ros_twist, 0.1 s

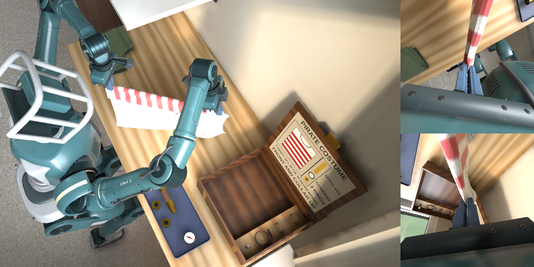R 545 -182 326, 23 -21 -95, 68 73 0, 4. L 265 88 302, 0 0 -100, -69 -73 0, 3. Base. Camera 180 -614 1284, 25 36 -90, 88 -48 5

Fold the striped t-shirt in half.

right_twist: {linear: {x: -0.110, y: -0.030, z: 0.042}, angular: {x: 0.07, y: 0.06, z: -0.32}}
right_gripper: {position: 0.000}
left_twist: {linear: {x: -0.017, y: 0.066, z: 0.028}, angular: {x: -0.06, y: 0.03, z: -0.30}}
left_gripper: {position: 0.001}
cmd_vel: {linear: {x: 0.000, y: 0.000}, angular: {z: 0.00}}
